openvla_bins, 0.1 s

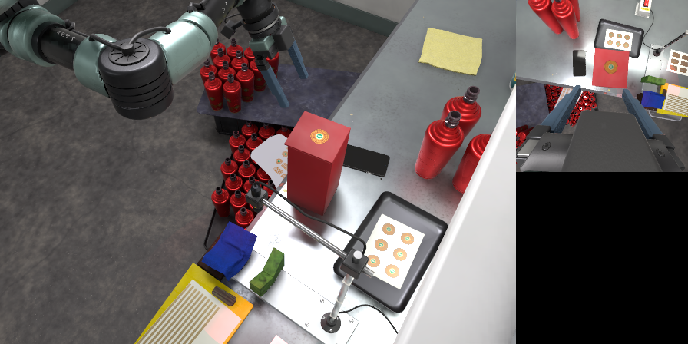R 73 -175 866, 42 65 63, -48 75 -46, 80. Camera 973, -5 -54 -84

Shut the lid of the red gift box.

done
